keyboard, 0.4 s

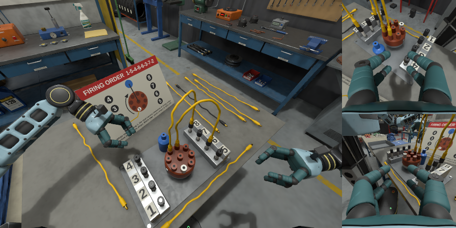R 295 416 143, -97 21 -7, -7 1 100, 34, tips 18 -25 131, 19 25 131, -19 25 131, -19 -25 131. L -158 402 241, 74 62 -25, -32 0 -95, 34, tips 18 25 131, 19 -25 131, -19 -25 131, -19 25 131. Base. Head 0 49. Camera 590, 0 75 66, 100 0 0

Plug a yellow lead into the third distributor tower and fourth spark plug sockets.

R> a89 f3 s9 i1 q10 l4 L> a55 f5 w3 i3 e4 j9 x1
